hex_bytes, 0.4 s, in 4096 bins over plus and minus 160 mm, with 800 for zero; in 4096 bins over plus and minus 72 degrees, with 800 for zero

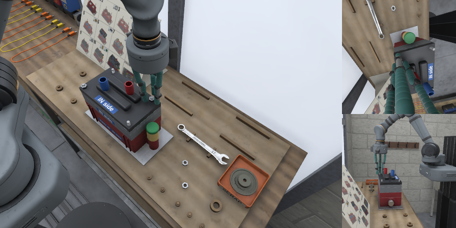R -46 517 439, 1 100 1, -24 1 -97, 27. Base. Camera 1560, 2 81 59, 100 -2 0

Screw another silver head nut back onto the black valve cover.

8008068017FA7F723FC9C800800800
